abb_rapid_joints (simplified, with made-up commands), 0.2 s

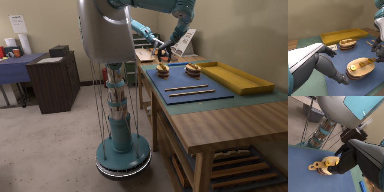R joints 78 42 -106 101 115 -59 -87, 321 -133 995, 0 1 -100, -67 75 1, 27, tips 15 18 125, 15 76 126, 6 44 75. L joints 64 46 -100 113 32 -27 93, 377 38 1003, -24 -59 -77, -96 27 9, 93, tips 16 7 124, 21 -100 126, 4 -101 126. Torso joints 468. Base. Camera -218 -1164 1266, 32 85 -41, 93 -37 -5
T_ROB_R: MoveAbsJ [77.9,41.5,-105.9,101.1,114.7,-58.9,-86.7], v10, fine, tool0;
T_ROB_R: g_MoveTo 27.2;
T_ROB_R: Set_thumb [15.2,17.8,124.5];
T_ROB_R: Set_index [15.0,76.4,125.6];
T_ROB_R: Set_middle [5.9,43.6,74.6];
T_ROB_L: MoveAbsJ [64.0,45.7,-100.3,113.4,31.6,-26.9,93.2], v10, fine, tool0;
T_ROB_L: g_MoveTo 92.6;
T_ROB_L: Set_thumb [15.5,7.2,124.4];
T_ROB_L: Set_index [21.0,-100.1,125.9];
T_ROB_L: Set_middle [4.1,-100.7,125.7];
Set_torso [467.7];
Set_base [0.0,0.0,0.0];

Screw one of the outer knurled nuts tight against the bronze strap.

T_ROB_R: MoveAbsJ [79.1,34.1,-106.3,95.1,115.9,-71.4,-102.4], v150, fine, tool0;
T_ROB_R: g_MoveTo 19.9;
T_ROB_R: Set_thumb [15.2,22.9,124.5];
T_ROB_R: Set_index [14.9,71.8,125.5];
T_ROB_R: Set_middle [5.8,43.8,74.2];
T_ROB_L: MoveAbsJ [47.1,44.0,-90.0,106.3,23.3,-13.0,100.9], v400, fine, tool0;
T_ROB_L: g_MoveTo 92.2;
T_ROB_L: Set_index [20.9,-100.0,125.9];
T_ROB_L: Set_middle [4.2,-100.9,125.7];
Set_base [0.0,0.1,0.0];
